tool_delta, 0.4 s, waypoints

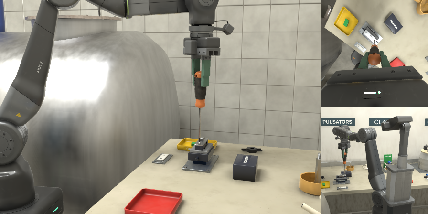R 111 119 1048, 0 100 0, 50 0 -87, 31. Camera 367, 0 18 98, 100 0 0

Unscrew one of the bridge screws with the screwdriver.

R500501502500500406484
